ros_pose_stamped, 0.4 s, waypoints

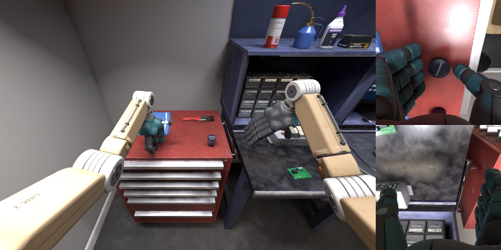R 649 -389 121, 25 0 -97, 0 100 0, 156, tips 0 -96 181, 43 93 184, 14 93 184, -14 93 184, -43 93 184. L 677 185 31, 1 0 -100, -100 0 -1, 57, tips 0 43 180, 43 -40 183, 14 -40 183, -14 -40 183, -43 -40 183. Camera 111 -2 594, 79 0 -61, 0 -100 0
right_pose: {position: {x: 0.6491, y: -0.3890, z: 0.1214}, orientation: {x: -0.001, y: 0.992, z: -0.002, w: 0.125}}
right_gripper: {position: 0.1564}
right_thumb: {thumb_x: 0.0000, thumb_y: -0.0959, thumb_z: 0.1806}
right_index: {index_x: 0.0427, index_y: 0.0929, index_z: 0.1836}
right_middle: {middle_x: 0.0142, middle_y: 0.0929, middle_z: 0.1836}
right_ring: {ring_x: -0.0142, ring_y: 0.0929, ring_z: 0.1836}
right_little: {little_x: -0.0427, little_y: 0.0929, little_z: 0.1836}
left_pose: {position: {x: 0.6766, y: 0.1854, z: 0.0307}, orientation: {x: -0.708, y: 0.706, z: -0.002, w: 0.002}}
left_gripper: {position: 0.0571}
left_thumb: {thumb_x: 0.0000, thumb_y: 0.0427, thumb_z: 0.1805}
left_index: {index_x: 0.0427, index_y: -0.0402, index_z: 0.1833}
left_middle: {middle_x: 0.0142, middle_y: -0.0402, middle_z: 0.1833}
left_ring: {ring_x: -0.0142, ring_y: -0.0402, ring_z: 0.1833}
left_little: {little_x: -0.0427, little_y: -0.0402, little_z: 0.1833}

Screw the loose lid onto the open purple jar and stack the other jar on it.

right_pose: {position: {x: 0.6486, y: -0.3890, z: 0.1216}, orientation: {x: -0.001, y: 0.992, z: -0.002, w: 0.125}}
right_thumb: {thumb_x: 0.0000, thumb_y: -0.0958, thumb_z: 0.1806}
right_index: {index_x: 0.0427, index_y: 0.0928, index_z: 0.1837}
right_middle: {middle_x: 0.0142, middle_y: 0.0928, middle_z: 0.1837}
right_ring: {ring_x: -0.0142, ring_y: 0.0928, ring_z: 0.1837}
right_little: {little_x: -0.0427, little_y: 0.0928, little_z: 0.1837}
left_pose: {position: {x: 0.6758, y: 0.1851, z: 0.0244}, orientation: {x: -0.709, y: 0.706, z: -0.003, w: 0.003}}
left_gripper: {position: 0.0582}
left_thumb: {thumb_x: 0.0000, thumb_y: 0.0436, thumb_z: 0.1799}
left_index: {index_x: 0.0427, index_y: -0.0402, index_z: 0.1832}
left_middle: {middle_x: 0.0142, middle_y: -0.0402, middle_z: 0.1832}
left_ring: {ring_x: -0.0142, ring_y: -0.0402, ring_z: 0.1832}
left_little: {little_x: -0.0427, little_y: -0.0402, little_z: 0.1832}
